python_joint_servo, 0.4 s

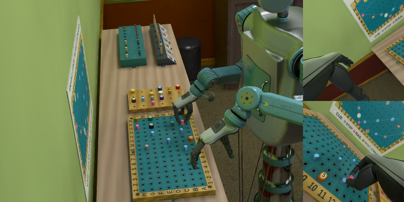R joints -18 23 -14 132 -7 -72 37, 333 -245 84, 6 -2 -100, 98 -17 6, 3, tips 15 33 124, 16 58 126, 6 44 64. L joints 88 84 -80 129 66 -69 50, 416 344 328, 0 0 -100, -100 0 0, 96, tips 15 12 123, 21 -106 124, 4 -106 125. Torso joints 439. Base. Camera 815 1382 1189, -18 -84 -51, -97 25 -6
right.servo_j([-0.313, 0.404, -0.239, 2.302, -0.129, -1.254, 0.637])
right.gripper.move(0.003)
right.move_thumb(0.015, 0.033, 0.124)
right.move_index(0.016, 0.058, 0.126)
right.move_middle(0.006, 0.044, 0.064)
left.servo_j([1.542, 1.461, -1.402, 2.257, 1.145, -1.208, 0.870])
left.gripper.move(0.096)
left.move_thumb(0.015, 0.012, 0.123)
left.move_index(0.021, -0.106, 0.124)
left.move_middle(0.004, -0.106, 0.125)
torso.move(0.439)
base.move(0.000, 0.000, 0.000)

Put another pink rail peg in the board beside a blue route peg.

right.servo_j([-0.177, 0.204, -0.556, 2.218, -0.426, -1.397, 0.729])
right.gripper.move(0.000)
right.move_thumb(0.016, 0.040, 0.122)
right.move_index(0.017, 0.050, 0.123)
left.servo_j([1.541, 1.461, -1.403, 2.257, 1.144, -1.206, 0.871])
